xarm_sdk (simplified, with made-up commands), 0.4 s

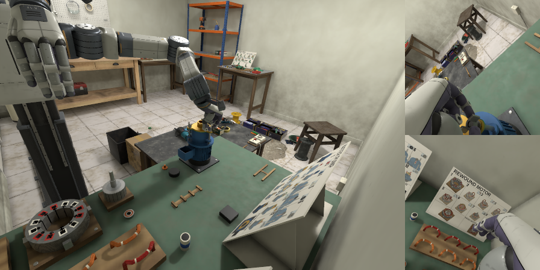R 440 115 430, 0 0 -100, 100 0 0, 96, tips 15 -12 123, 21 106 124, 4 106 125, -13 107 122, -28 104 102. L 390 569 188, -14 -2 -99, 16 -99 -1, 5, tips 17 -30 107, 19 -56 108, 6 -44 67, -10 -42 60, -22 -41 54. Base. Camera 920 115 537, -69 54 -48, 59 81 6
right.set_servo_cartesian([440.1, 115.2, 429.5, 179.8, -0.3, 90.1])
right.set_gripper_position(850)
right.move_thumb(15.0, -12.1, 123.1)
right.move_index(21.1, 105.7, 124.2)
right.move_middle(4.0, 106.3, 125.3)
right.move_ring(-12.5, 106.7, 121.6)
right.move_little(-28.1, 104.4, 102.2)
left.set_servo_cartesian([390.3, 569.3, 188.2, -179.7, 8.0, 9.0])
left.set_gripper_position(48)
left.move_thumb(17.4, -29.8, 106.6)
left.move_index(18.5, -56.3, 108.0)
left.move_middle(6.4, -44.1, 66.6)
left.move_ring(-9.7, -41.8, 59.6)
left.move_little(-21.7, -40.9, 53.9)
base.move(0.0, 0.0, 0.0)

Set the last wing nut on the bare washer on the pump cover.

right.set_servo_cartesian([440.0, 115.2, 429.6, 179.8, -0.3, 90.1])
right.move_ring(-12.6, 106.7, 121.6)
left.set_servo_cartesian([390.1, 569.4, 187.2, -179.7, 8.0, 9.0])
left.set_gripper_position(129)
left.move_thumb(16.7, -21.8, 107.7)
left.move_index(17.5, -66.4, 108.0)
left.move_middle(6.5, -44.0, 67.0)
left.move_ring(-9.8, -41.3, 60.6)
left.move_little(-21.6, -40.8, 54.4)
base.move(-0.1, 0.0, 0.0)
